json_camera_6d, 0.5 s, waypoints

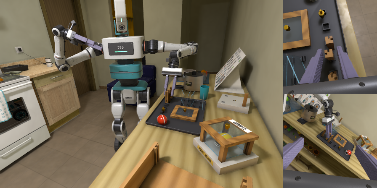R -285 -306 948, 93 38 -1, -4 7 -100, 128. L 174 -1 944, -18 98 -8, -89 -13 44, 34. Base. Camera 446, -6 -92 -39
{"right": {"position": [-0.285, -0.306, 0.948], "rotation": [0.375, -0.924, -0.082, -0.036, 0.073, -0.997], "gripper": 0.128}, "left": {"position": [0.174, -0.001, 0.944], "rotation": [-0.424, -0.155, -0.892, -0.887, -0.128, 0.444], "gripper": 0.034}, "base": [0.000, 0.000, 0.000]}

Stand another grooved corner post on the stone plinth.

{"right": {"position": [-0.285, -0.306, 0.948], "rotation": [0.375, -0.924, -0.082, -0.036, 0.074, -0.997], "gripper": 0.128}, "left": {"position": [0.173, -0.013, 0.939], "rotation": [-0.424, -0.155, -0.892, -0.887, -0.127, 0.444], "gripper": 0.000}, "base": [0.000, 0.000, 0.000]}
